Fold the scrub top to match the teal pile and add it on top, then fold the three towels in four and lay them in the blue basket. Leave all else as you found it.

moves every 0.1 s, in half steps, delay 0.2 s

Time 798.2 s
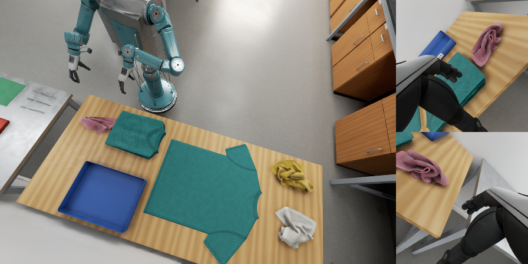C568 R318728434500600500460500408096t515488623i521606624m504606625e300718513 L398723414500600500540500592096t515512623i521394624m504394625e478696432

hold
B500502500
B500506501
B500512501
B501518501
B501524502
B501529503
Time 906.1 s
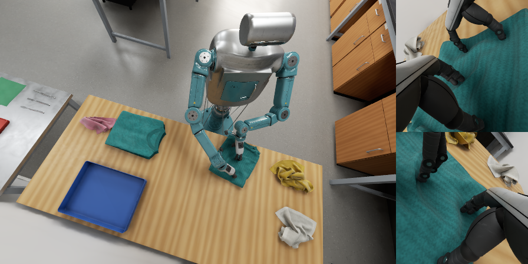C568 R566767283500600500588500453093t516493623i521597626m504606625e507698349 L583762314500600500479500598075t515496624i521407627m504404625e646713367

L534474485500526500500t500494500i500512500m500512500
Ri500499500 L539478481500528500500t500497500i500511500m500505500e555472496
L543482479500526500500i500505500m500505500
L547486480501524498500t500502500i500501500m500501500
L547488480500524500500t500497500i500502500m500503500
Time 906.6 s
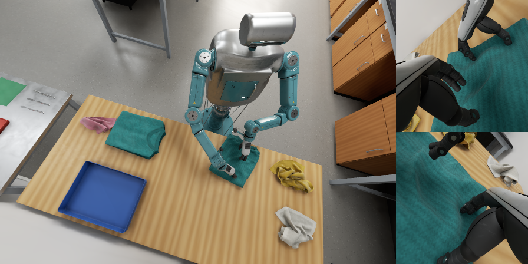C568 R566767282500600500588500453093t516493623i521595627m504606625e507698349 L590753310500600499500501600047t515483624i521420625m504421625e658707366

Rm500500501 L547492477502526501500t500499500
L547496477502526501500t500497500m500501500
L547498477500526500500t500501500
L547504477500526500500t500501500
L545510476500526500500t500501500
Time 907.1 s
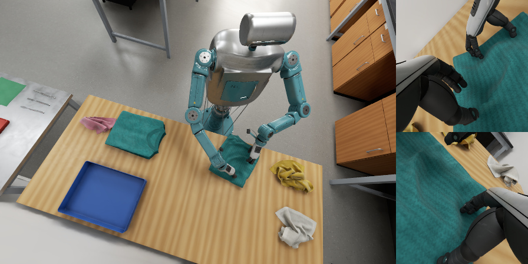C568 R566767282500600500588500453093t516493623i521596626m504606626e508698349 L603750305500600500524500597042t515482624i521424625m504424625e671701368

Rt501500500 L543516475500526500500
L542520477500524500500
Rm500500499 L533518482500518500500
L524514488500512500500
Rt501500500 L512508494
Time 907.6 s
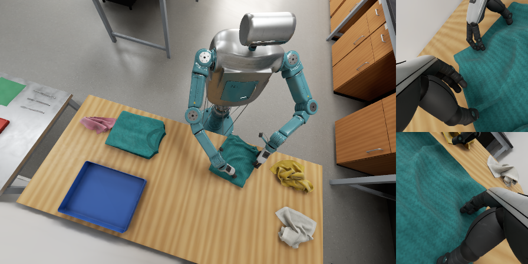C568 R566767282500600500588500453093t516493623i521596626m504606626e507698349 L615753298500600500547500588043t515482624i521424625m504424625e679696370

L502502497500502500500
hold
Rt501500500
L500500500
hold
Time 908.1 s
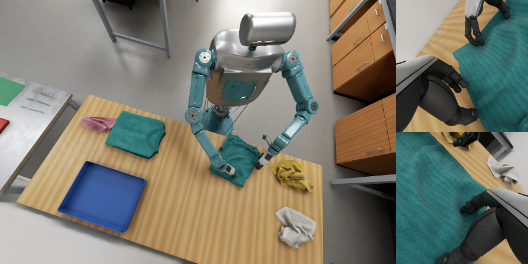C568 R566767283500600500588500453093t517493623i521596626m504606625e508698349 L618755297500600500552500586043t515482624i521424625m504424625e679696370

hold
Rt501500500i500499500m500500501
hold
hold
Ri501500500
hold
Rm501500500
Ri500499500
hold
hold
Ri500498501
hold
Ri500497501
hold
Ri500498500
Ri500499500
hold
Rm500501499
Ri499500500
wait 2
Ri500501500
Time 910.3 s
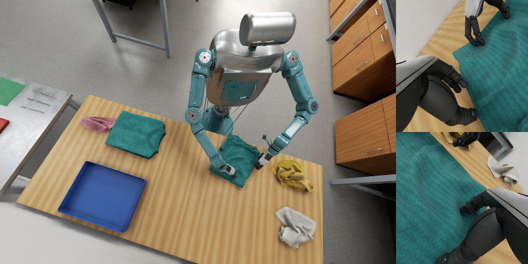C568 R566767283500600500588500453094t517493623i520596627m504607625e508698349 L618755297500600500552500586043t515482624i521424625m504424625e679696370

hold
Rm500500501
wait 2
Ri501501499
Rm500499500
Ri501502499
Ri500499501
Ri500498501 L498504503
Ri500497501 L494510505500502500500e501498498
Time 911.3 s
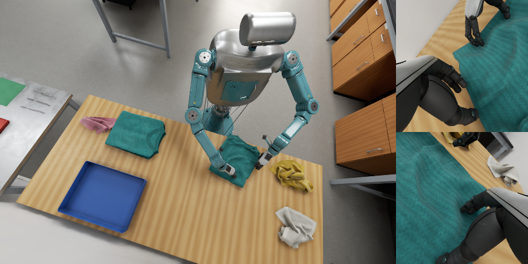C568 R566767283500600500588500453094t517493623i521597626m504606625e508698349 L618755297500600500552500586043t515482624i521424625m504424625e679696370

Ri500500499m501500500 L491516508500504500500
L491520508500504500500
Ri500501500 L490524510500504500500
Ri500498501 L492524507500504500500
Ri500496501 L495524504500504500500
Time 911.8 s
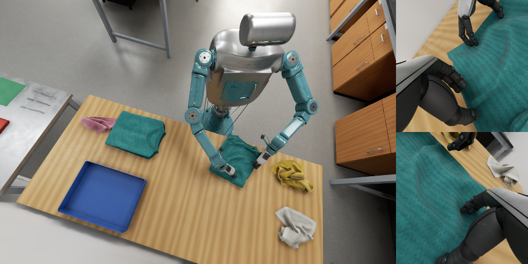C568 R566767282500600500588500453094t517493623i521596626m504606625e507698349 L616758299500600500554500584043t515482624i521424625m504424625e679696370

Ri500498500 L498526503
Ri500499500 L500526500500502500500
L500524500
L500520500
L500516500
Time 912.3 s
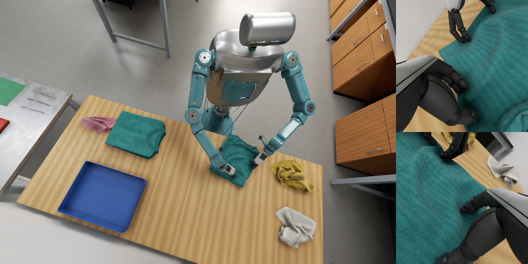C568 R566767282500600500588500453093t517493623i521595626m504606625e507698349 L615765299500600500556500583043t515482624i521424625m504424625e677699370

L500510500
hold
Rm500499501
Ri500498501
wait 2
Lt500499500
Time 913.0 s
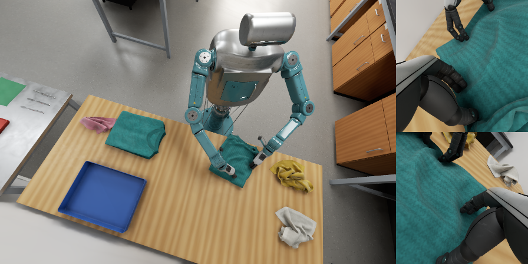C568 R566767283500600500588500453093t517493623i521595627m504606626e507698349 L615767299500600500556500583043t515482624i521425625m504424625e676701371

Ri499500500
Ri500501499e507520510
Ri500502499e514532518
Rm500500499e517532518 Li501499500m500500501
Ri500501500e518528516 Lt501499500
Re521526515
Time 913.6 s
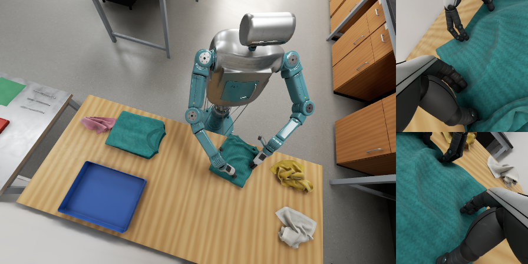C568 R566767283500600500588500453093t518493623i520596626m504606626e509702351 L615767299500600500556500583043t515482624i521425625m504424625e676701371

Ri500499500e525524516
Ri501500500e527522517
Ri500501500e528522516 Lm499500500
Re531520515 Li499499500
Ri500499500e532516514 Li499499501
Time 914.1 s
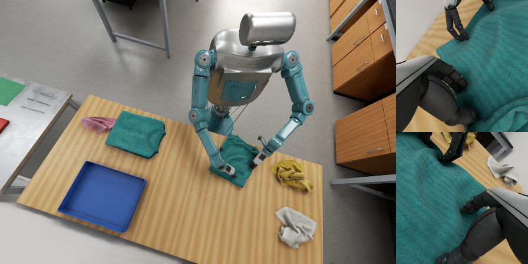C568 R566767283500600500588500453093t517493623i521596626m504606625e514708355 L615767299500600500556500583042t515482624i522425625m504425626e676700371

Ri501500500m501500501e533512512
Re536510512 Lm500499500
Ri500499500e537506510 Li500498500
Ri499500500e538502509 Lt501500501
Re538500509
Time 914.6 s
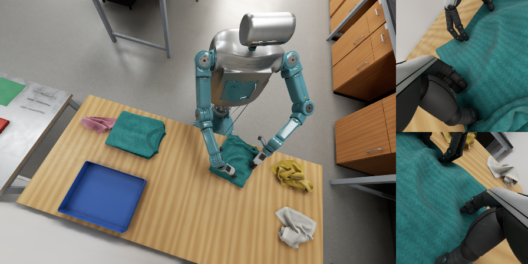C568 R566767283500600500588500453094t518493623i521596626m504607626e523712359 L615767299500600500556500583042t515482624i521425626m504424625e676701371

R503502500i500499500 L503506502
R507502500500496500500i500499500 L507506508500496500500t501500500i501499500m501500500
R513500500500494500500 L510506513500492500500
R520500500500492500500 L517506518503492500500
R524500501502490501500 L519506522503490500500
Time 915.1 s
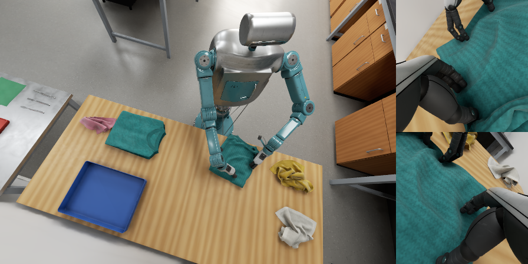C568 R567767283501600500589499454093t518492623i520595626m504606626e530713360 L615767300500600499555501584042t515481625i521423626m504424625e677701371

R524502501502490501500i501500500m500500499 L518506523501490498500t500502500
R522502501499490502500e500484487 L518506523500490500500i500501500
R522502504499490502500t500501500e498486489 L518506523502488501500t500503500
R522500504500490500500m500501500e502482487 L518506523503488500500m499501500
R523502502501490498500e508480486 L518506523501490498500t500503499i499501499
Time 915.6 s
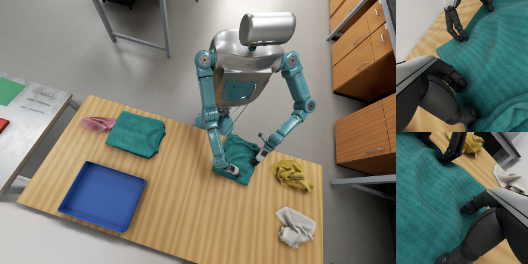C568 R573767283500600500593500462093t518492623i521595626m504605625e532709357 L620767305500600499547501588042t516481625i522423626m505424625e681702376

R522502504500490500500i500499500e508480486 L517506525501490498500i499502499
R524500505500490500500m500501500e510478487 L517506525501490498500
R522500504500490500500e511474486 L517506525503490500500
R524502505500490500500m500502500e514474485 L517504525502490501500t499502501
R524502505500490500500e516470485 L517504525500488500500
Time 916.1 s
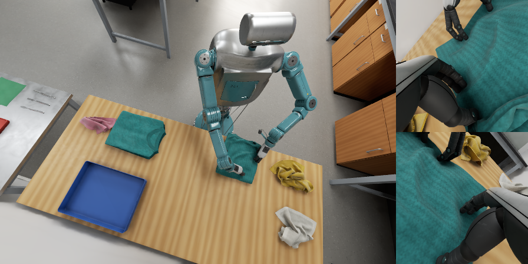C568 R579767284500600500596500471092t517493623i521595626m504606625e533703354 L623767311500600499539500592043t516483624i521424625m504424625e685703381

R522502507500490500500i500499500e518462483 L515506526501488498500t499501501i500501501
R520500510502490501500i500498501m501502500e519462484 L515506526501490498500m500500501
R517500510502490501500e518468489 L514504525503492500500
R516502509e515478494 L511504518503492500500i501501500
Ri499498500e507490498
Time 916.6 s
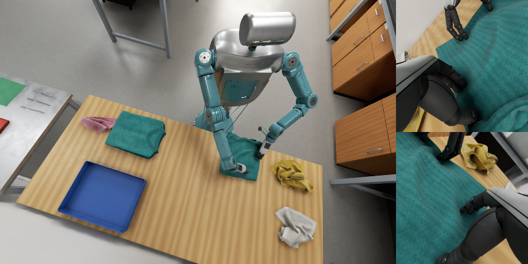C568 R585767286500600500598500480093t517493623i521595626m504607625e537695350 L627767317500600499530501595043t515482624i521424626m504424626e689704387

R500500503499498502500m500501500 Lt500501500
R499502502i499500500 L502506501500500500500m501501500
Ri500499500
Rt498497501i501499501
Ri501500500
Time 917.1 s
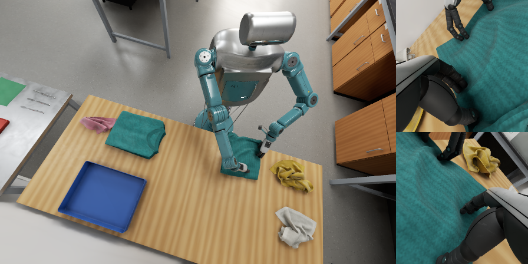C568 R586767287500600499598500482092t517493623i520594627m504607625e539691349 L628767319500600499528501596043t515483624i521425626m504424626e690703388

Rt498497500m500500501
Ri501502499m500499500 Lm499500499
Rt499499499 Lt499500500
hold
Ri500500501 Li499500499
Rt500501500i500499501
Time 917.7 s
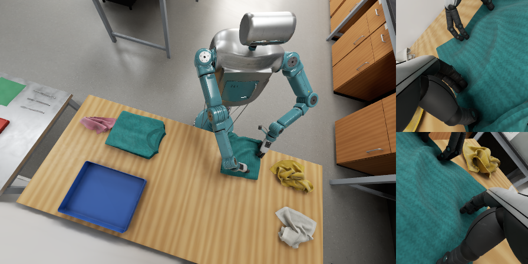C568 R586767287500600499598500482096t516490623i521595626m504607625e539691349 L628767319500600499528501596043t515482624i522425626m504424625e690703388

Rt500502500i500501500
Rt500503501i500502499
Ri500503499 Li500500501m500500501
Ri500503499
Ri500503499
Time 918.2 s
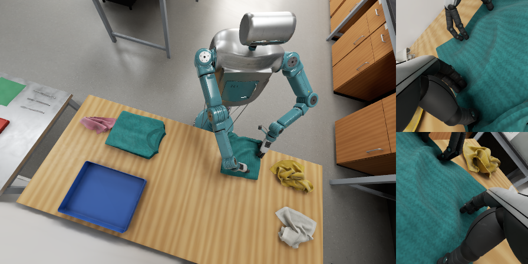C568 R586767287500600499598500482095t515492623i521596627m504607625e539691349 L628767319500600499528501596043t515482624i521424625m504424625e690703388

R500498497t500510502i500497500m500495500e497508500 L502500501t500505500i500495500m500496500
R501486496t500514501i500493500m500490500e487528508 L503490502t500508500i500492500m500493500
R500472497501502498500t500514501i500490500m500487501e471550516 L502474501t500509500i501492500m500492500
R498456509t499510499i500491499m500487500e455558521 L500456500t500507500m500494500
R496450515500506497500t499503499i500491499m500488500e446554519 L500448500t500502500i501500500m500498500
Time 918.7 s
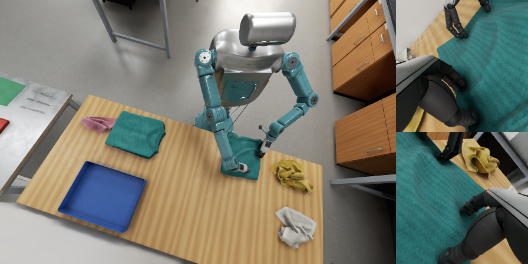C568 R586765286499600500598500482079t516502625i521593626m504600625e538694350 L628766319500600500528500596052t515487624i521419626m504420625e690703388

R495456521498516496500t500505500i500497500m500488500e442554524 L500456500496498502500t500498500i500502500m500501500
R492466524496526495500t500502500m499500500e445556534 L500468500493498502500m500502500
R488470526498530493500t500509500i500497500m500501500e450552537 L500476500492498501500
R486472529498530493500t500502500i500497500m500497500e448542533 L497478498492498501500
R482474534496528492500t500503500i500498500m500496500e442534531 L495480496490498503500
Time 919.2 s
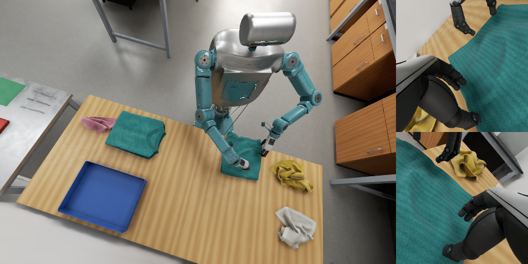C568 R585754291502600497595497468060t515510624i521585626m504587625e524710357 L628754319499600496527504596056t515489624i521418626m504417625e693699388

R479476539496528492500t500498500m500499500e441528533 L496480495490498503500
R478480543498528493500m500497500e444526535 L498484496493498502500
R475482547498528493500e453530543 L496486495492498501500
R472484551498530493500m500497500e462534551 L495490494492498501500
R469488555498530493500 L495492494493498502500
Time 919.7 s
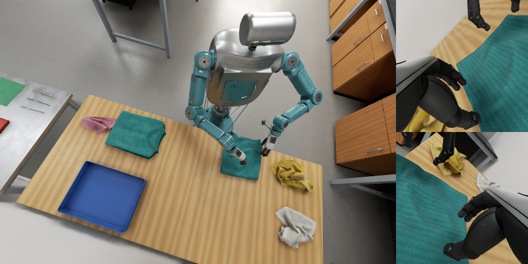C568 R579747301507599493582490444055t515513624i521582626m504584625e509719366 L627749318497599488525512596056t515489624i521418626m504418625e694699390

R469492555498526493500 L495494494493498502500
R472494551496524495500 L493496492492498501500
R476498542498520496500 L495498494494498501500
R483500530500512497500 L496498495496500502500
R492500514500506500500
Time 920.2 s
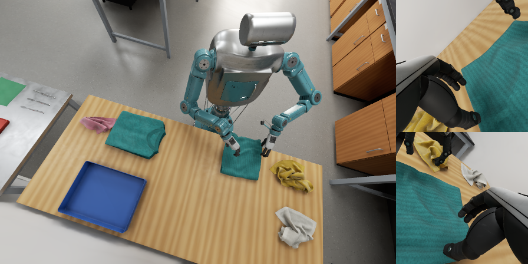C568 R572745315511598487565483426055t515512624i521582626m504582625e500728382 L625747316496598481523520595055t515489624i521418626m504418625e694700390

hold
hold
hold
B499501500
B495506498
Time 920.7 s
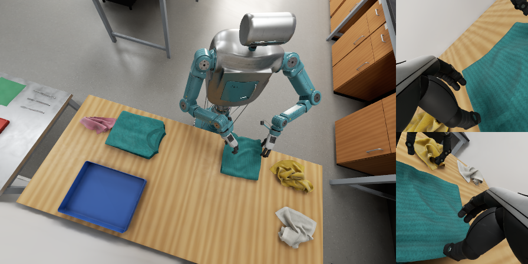C568 R570745318511598486561482423055t515512624i521582626m504582625e499730386 L625747315495598480523521595055t515489624i521418626m504418625e693701390

B488513494
L503500502 B479522490
B472530487
B467536485
B463541482
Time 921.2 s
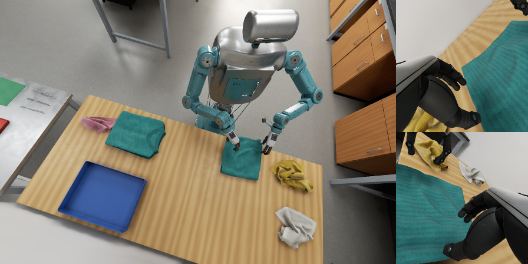C568 R574745325511598486560482422055t515512624i521582626m504582625e503729393 L629747321495598480525521595055t515489624i521418626m504418625e698701394

B460544481
B458546480
R500500500 B457547480
B458546480
B461542481
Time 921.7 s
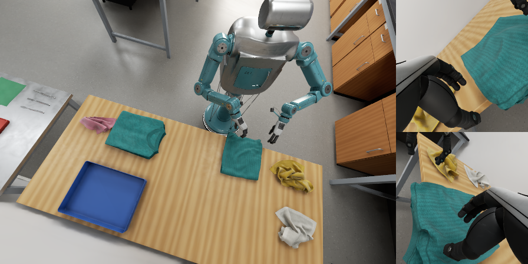C568 R590745349510598485554482418055t515512624i521582626m504582625e523729420 L644747341493598480532521593055t515489624i521418626m504418625e717701408

B465538483
B470533486
B476526489
B483518492
B490510495
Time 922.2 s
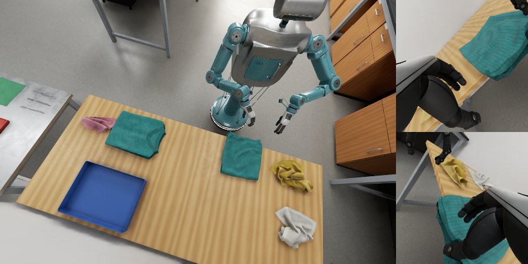C568 R605744369509598485548482414055t515512624i521582626m504582625e544729446 L659747358492598481537521590055t515489624i521418626m504418625e737701420

hold
hold
B500500500
Re478488489
Re453472475
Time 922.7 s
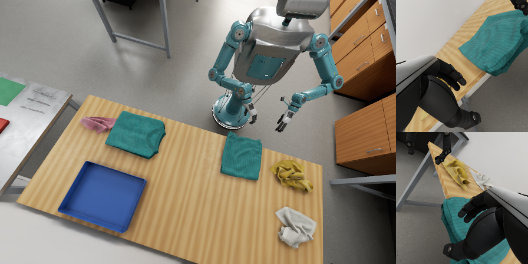C568 R607745373508598485547482414055t515512624i521582626m504582625e549729452 L661747360492598481539521590055t515489624i521418626m504418625e742701423

Re444460468
Re445456467
Re451454466
Re455452467
R499502502498502499500e465460477 L498502499497500500500
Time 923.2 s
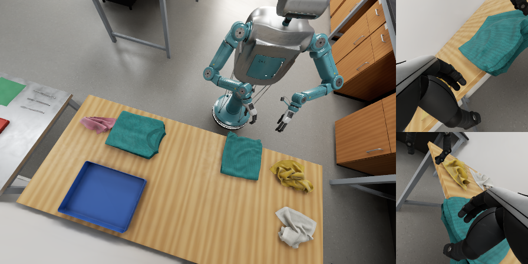C568 R607745373508598484547482414055t515512624i521582626m504582625e538722446 L661747361492598481539521590055t515489624i521418626m504418625e742701423

R494508501494504498500e480484500 L494506501493500502500
R490514503487508498500e491510526 L489512502488500506500
R486520505481514496500 L483518502481500508500
R484524505475516494500 L480522503478500509500
R481526506472516494500 L480524503477500511500
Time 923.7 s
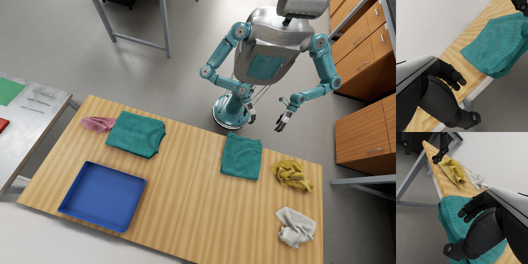C568 R606747373508597477543476413055t515512624i521582626m504582625e531716444 L660749360488596474538528588055t515489624i521418626m504418625e741703424

R481528506472518497500 L480524503476500509500
R481528506472518497500 L480524503476500509500
R482528504474518495500 L479526502476500512500
R482528504472518494500 L478526503474502511500
R482528504472518494500e539530569 L479524505476500509500
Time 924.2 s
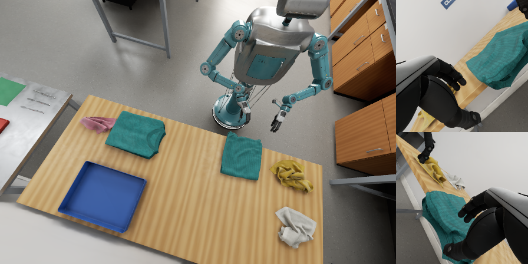C568 R601754374507588453527453416055t515512624i521582626m504582625e533724461 L654755360480587455534550580055t515488624i521418626m504418625e738713433

R482528507472518497500e547528565 L479524502476500509500
R482528504472520497500e556526562 L480526500476500509500
R482528504472518497500e561522555 L480526503476500509500e458536536
R482528504474518495500e555516541 L480526503476500509500
R482530504474518495500 L479526502477500511500
